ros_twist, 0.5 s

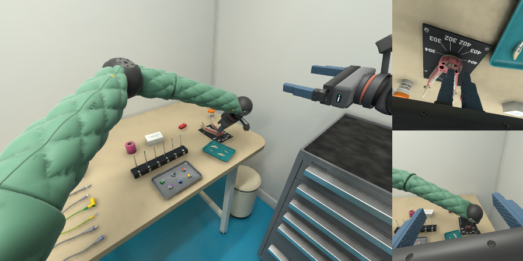R 650 -165 1234, 71 70 -7, 70 -68 22, 110. L 949 48 858, 30 43 -85, -82 58 0, 13. Camera 150 14 1371, 82 17 -55, 20 -98 -1

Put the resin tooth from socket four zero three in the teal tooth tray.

right_twist: {linear: {x: 0.000, y: 0.000, z: 0.000}, angular: {x: 0.00, y: 0.00, z: 0.00}}
right_gripper: {position: 0.110}
left_twist: {linear: {x: 0.001, y: 0.003, z: -0.013}, angular: {x: 0.01, y: -0.01, z: 0.00}}
left_gripper: {position: 0.013}
